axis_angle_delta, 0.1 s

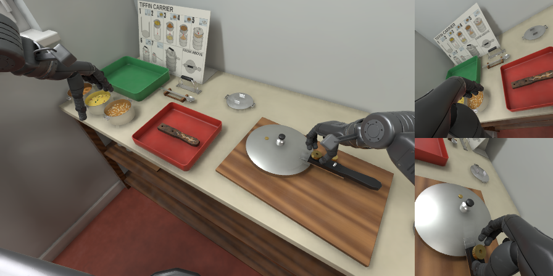R 536 -402 877, 0 0 -100, 91 42 0, 35, tips 15 22 124, 24 72 125, 6 72 125, -10 40 66, -22 39 59. L 466 192 1051, 0 0 -100, -100 0 0, 96, tips 15 12 123, 21 -106 124, 4 -106 125, -13 -107 122, -28 -104 102. Base. Camera 118 -206 1368, 64 20 -75, 23 -97 -7

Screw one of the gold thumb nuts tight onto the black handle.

right position: 0.1 0.0 0.0; rotation: 0.00 0.00 1.00 22.3; gripper: 3.5; thumb: 0.0 0.0 0.0; index: 0.1 0.1 0.0; middle: 0.0 0.0 0.0; ring: 0.0 0.0 0.0; little: 0.0 0.0 0.0
left position: 0.0 0.0 0.0; rotation: -1.00 0.05 0.04 0.1
base: 0.0 0.0 0.0
